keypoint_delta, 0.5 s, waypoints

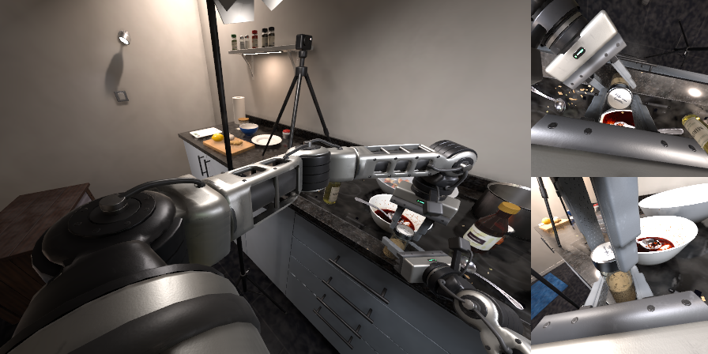R 370 425 331, -4 31 95, 100 0 4, 38. L 371 368 324, -1 100 -1, -66 1 75, 43. Base. Head 55 32. Camera 474, 0 53 85, 100 0 0

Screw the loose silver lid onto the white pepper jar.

R500500500506500501495500500 L501500500486500516514500484 B500500500
